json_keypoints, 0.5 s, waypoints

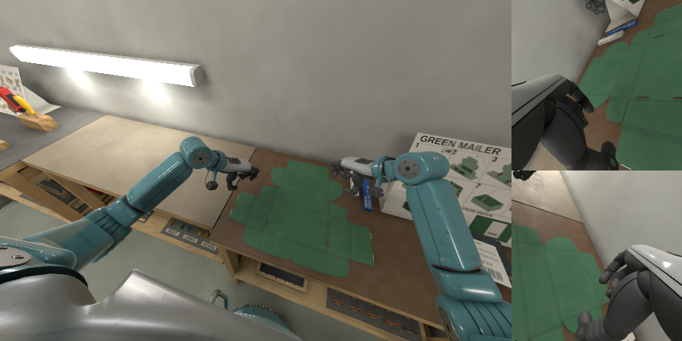R 554 -123 147, 5 8 -100, 75 65 9, 29, tips 16 16 114, 16 77 108, 6 43 74. L 474 188 110, 4 -8 -100, -75 65 -8, 31, tips 16 -15 113, 16 -78 108, 6 -44 74. Base. Head 19 47. Camera 129 26 587, 65 22 -73, 32 -95 0
{"right": {"points": [548.0, -132.5, 266.2, 535.8, -138.8, 144.5, 572.7, -107.1, 149.0], "thumb": [16.4, 16.1, 113.8], "index": [15.9, 76.6, 108.5], "middle": [6.0, 43.3, 73.6]}, "left": {"points": [469.6, 197.4, 229.5, 455.2, 204.8, 107.9, 493.6, 171.6, 112.0], "thumb": [16.3, -14.6, 112.6], "index": [15.9, -77.6, 107.6], "middle": [6.2, -43.5, 74.0]}, "base": [0.0, 0.0, 0.000], "head": [0.330, 0.818]}

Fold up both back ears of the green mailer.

{"right": {"points": [546.5, -176.4, 200.0, 540.9, -181.2, 77.8, 564.8, -139.8, 84.6], "thumb": [15.6, 16.2, 107.0], "index": [16.0, 78.1, 107.3], "middle": [6.0, 43.8, 74.3]}, "left": {"points": [516.9, 162.7, 189.7, 509.8, 169.7, 67.4, 535.1, 125.0, 74.3], "thumb": [15.8, -13.4, 110.6], "index": [16.2, -77.2, 107.3], "middle": [6.3, -43.5, 73.4]}}
